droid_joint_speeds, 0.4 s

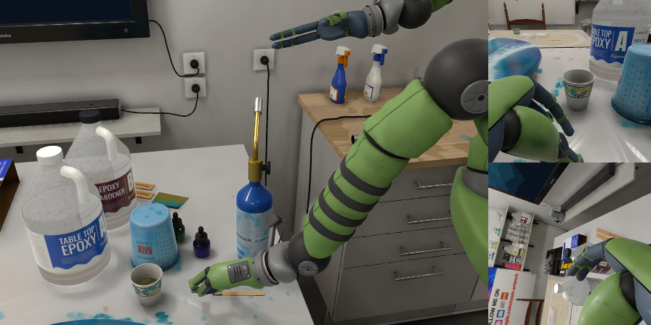R joints -24 -3 5 130 52 -28 50, 587 -54 503, 69 73 1, 66 -62 -43, 118, tips 15 -28 141, 23 110 144, 6 110 144. L joints -12 48 -20 111 -4 -33 36, 735 180 35, 36 -42 -83, -88 -44 -15, 31, tips 16 -8 146, 15 -73 144, 6 -34 80. Torso joints 533. Camera 609 837 722, 8 -86 -50, -100 -10 0

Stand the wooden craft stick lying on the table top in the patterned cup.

[0.00, 0.00, 0.00, 0.00, 0.00, 0.00, 0.00, 0.00, 0.000, 0.000, 0.000, 0.000, 0.000, 0.000, 0.000, 0.000, 0.000, 0.05, 0.07, 0.02, -0.03, -0.02, -0.03, 0.01, 0.75, 0.000, 0.000, 0.000, 0.000, 0.000, 0.000, 0.000, 0.000, 0.000, 0.000]
